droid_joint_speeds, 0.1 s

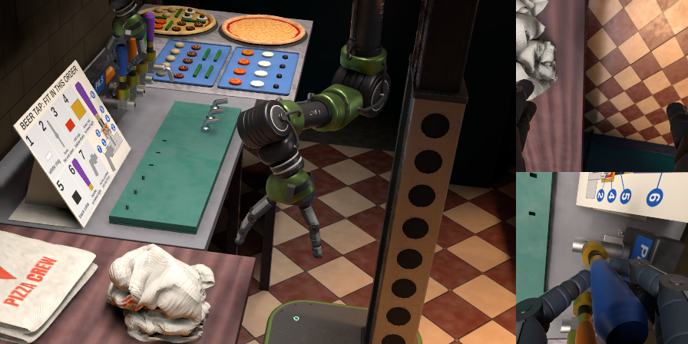R joints -5 49 34 -7 -112 -13, 696 -173 200, 17 5 -98, 94 30 18, 15, tips 0 -17 145, 12 16 146, -12 15 147. L joints 60 -13 115 -36 -110 -66, 184 516 167, 10 17 -98, -100 -1 -10, 126, tips 0 75 145, 12 -74 147, -12 -74 147. Torso joints 812. Base. Camera 107 1697 994, 9 -86 -50, -99 -14 6

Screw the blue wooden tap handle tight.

[0.11, -0.19, 0.37, 1.05, 0.12, 2.04, 0.99, 0.000, 0.000, 0.000, 0.000, 0.000, 0.000, 0.000, 0.000, 0.000, 0.00, 0.00, 0.00, 0.00, 0.00, 0.00, 0.00, 0.000, 0.000, 0.000, 0.000, 0.000, 0.000, 0.000, 0.000, 0.000, 0.000, 0.000, 0.000, 0.00]
